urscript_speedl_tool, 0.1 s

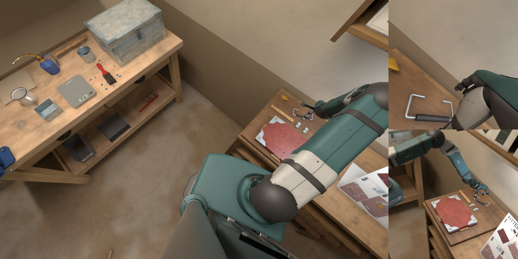R 683 821 429, 6 100 5, 75 -8 66, 71, tips 15 -12 123, 16 105 124, 6 43 75. Camera 907, 0 93 36, 100 0 0

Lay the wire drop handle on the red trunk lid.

speedl(in_tool([-0.004, -0.001, 0.011, 0.02, -0.24, -0.34]), a=5)
rq_move(108)
set_thumb([0.000, 0.072, 0.003])
set_index([-0.004, -0.059, 0.006])
set_middle([0.000, 0.000, 0.000])
